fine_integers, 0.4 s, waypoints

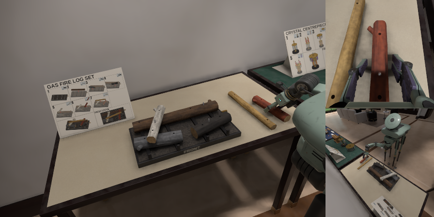R 668 -232 29, 56 5 -83, 9 -100 0, 64. Base. Camera -48 498 711, 81 -17 -57, -29 -95 -12
66775,-23197,2898,-29770,-1366,-9121,6355,0,0,0

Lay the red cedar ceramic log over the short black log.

66776,-23206,2909,-29772,-1361,-9114,2763,19,22,2
